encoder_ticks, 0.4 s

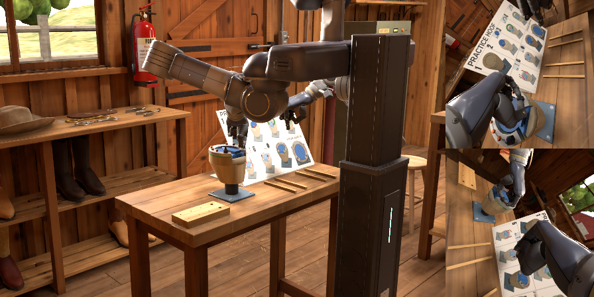R joints 89 46 -61 130 78 -90 -29, 370 -245 1018, 25 0 -97, 63 76 16, 0, tips 21 44 80, 17 48 125, 7 44 74, -10 40 66, -22 39 60. L joints 22 107 -108 110 71 -40 51, 408 -42 967, 0 1 -100, -62 78 1, 3, tips 18 -34 106, 20 -59 107, 7 -44 64, -10 -41 57, -22 -41 52. Torso joints 578. Base. Camera -748 1137 1394, 71 -66 -25, -69 -73 -1
3061,2570,1355,3529,2940,1027,1718,0,21,44,80,17,48,125,7,44,74,-10,40,66,-22,39,60,2294,3267,822,3304,2853,1594,2629,3,18,-34,106,20,-59,107,7,-44,64,-10,-41,57,-22,-41,52,578,0,0,2048

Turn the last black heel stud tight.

3058,2573,1358,3528,2942,1027,1722,0,21,44,80,17,48,125,7,44,74,-10,40,66,-22,39,59,2334,3203,858,3206,3213,1629,1979,0,19,-42,101,20,-52,103,7,-45,63,-10,-43,56,-21,-41,52,577,0,0,2048
